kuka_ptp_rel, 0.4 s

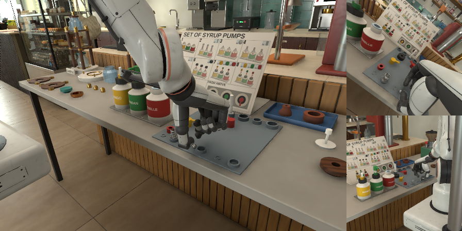R joints 51 20 127 74 33 -131, 466 -309 22, 4 0 -100, 100 -5 4, 7, tips 24 46 155, 25 87 157, 9 62 105, -14 57 94, -30 55 85. Torso joints 478. Base. Camera 19 -576 338, 73 55 -41, 59 -81 -4

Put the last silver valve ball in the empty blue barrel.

PTP_REL {A1 0.18, A2 1.40, A3 0.10, A4 3.57, A5 0.40, A6 -4.17}
